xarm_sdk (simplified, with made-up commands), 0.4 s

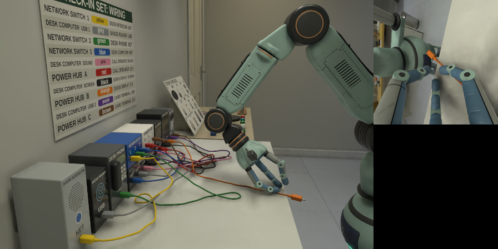R 250 70 21, -70 19 -69, 63 -29 -72, 23, tips 0 -20 146, 17 7 145, -18 10 147. Base. Camera 354 903 381, 18 -96 -22, -98 -19 -1
arm.set_servo_cartesian([250.3, 70.2, 21.1, -133.6, 5.0, 70.2])
arm.set_gripper_position(140)
arm.move_thumb(0.0, -20.3, 146.4)
arm.move_index(16.9, 6.8, 145.4)
arm.move_middle(-17.7, 10.2, 146.6)
base.move(0.0, 0.0, 0.0)

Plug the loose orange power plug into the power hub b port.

arm.set_servo_cartesian([268.2, 64.1, 20.6, -133.7, 5.1, 70.2])
arm.set_gripper_position(158)
arm.move_thumb(0.0, -20.0, 146.6)
arm.move_index(19.0, 12.8, 147.4)
arm.move_middle(-17.9, 10.4, 146.7)
base.move(0.3, 0.0, 0.0)
